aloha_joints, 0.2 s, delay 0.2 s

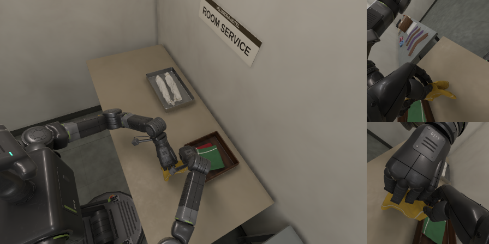R joints 89 24 -83 72 107 -64 -40, 553 -23 1001, 4 0 -100, 13 99 0, 0, tips 17 44 122, 22 58 126, 3 58 125, -13 53 122, -28 55 109. L joints 66 20 -50 95 79 -85 -33, 462 -6 1005, 13 0 -99, 7 100 1, 0, tips 16 -44 122, 21 -57 125, 5 -57 124, -13 -53 121, -27 -55 109. Torso joints 307. Base. Camera 325 -314 1875, 31 47 -82, 89 -45 8
[1.145, 0.341, -0.877, 1.656, 1.378, -1.490, -0.582, 0.00, 0.016, -0.044, 0.122, 0.021, -0.057, 0.125, 0.005, -0.057, 0.124, -0.013, -0.053, 0.121, -0.027, -0.055, 0.109, 1.550, 0.414, -1.446, 1.249, 1.861, -1.114, -0.699, 0.00, 0.017, 0.044, 0.122, 0.022, 0.058, 0.126, 0.003, 0.058, 0.125, -0.013, 0.053, 0.122, -0.028, 0.055, 0.109, 0.307, 0.000, 0.000, 0.000]

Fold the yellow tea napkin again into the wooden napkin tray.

[1.234, 0.233, -0.893, 1.526, 1.343, -1.478, -0.625, 0.00, 0.019, -0.068, 0.110, 0.020, -0.040, 0.118, 0.005, -0.050, 0.121, -0.013, -0.052, 0.121, -0.027, -0.055, 0.109, 1.584, 0.476, -1.422, 1.242, 1.834, -1.108, -0.698, 0.00, 0.019, 0.069, 0.109, 0.020, 0.041, 0.118, 0.004, 0.050, 0.121, -0.013, 0.053, 0.121, -0.028, 0.055, 0.109, 0.306, 0.000, 0.000, 0.000]
